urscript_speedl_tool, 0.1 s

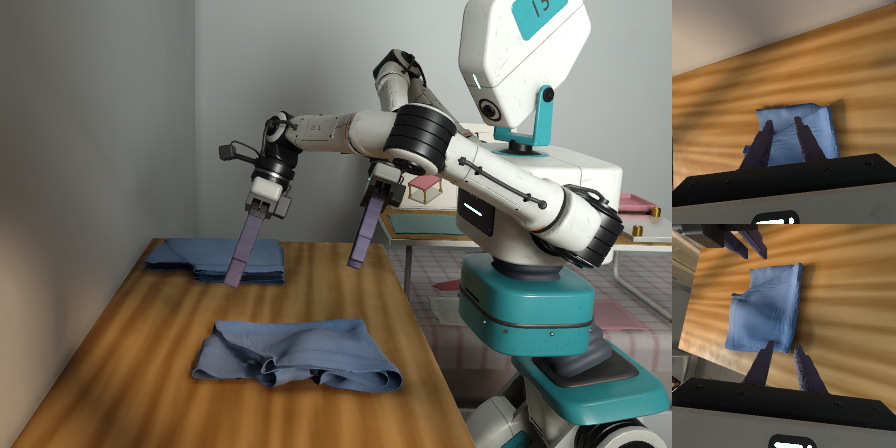R 53 379 1424, -28 83 -49, -9 48 87, 38. L -154 384 1282, -31 90 -31, -11 29 95, 39. Base. Camera 1288, 1 22 98, 100 -4 0

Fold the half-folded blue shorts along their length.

speedl(in_tool([0.027, -0.004, -0.111, -0.09, -0.21, -0.05]), a=5) # right
rq_move(172) # right
speedl(in_tool([0.057, -0.184, -0.036, -0.46, -0.16, -0.19]), a=5) # left
rq_move(177) # left
set_base([0.000, 0.000, 0.00])
